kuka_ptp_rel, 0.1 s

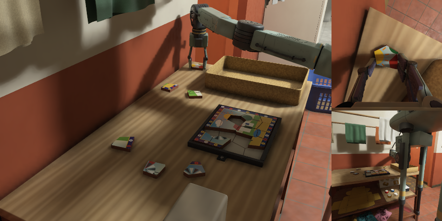R joints 23 97 96 41 81 92 22, 735 -476 24, 0 0 -100, -100 -8 0, 54. Torso joints 554. Base. Camera 646 1018 560, 14 -87 -47, -99 -16 0

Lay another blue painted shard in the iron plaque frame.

GRIP(48.1)
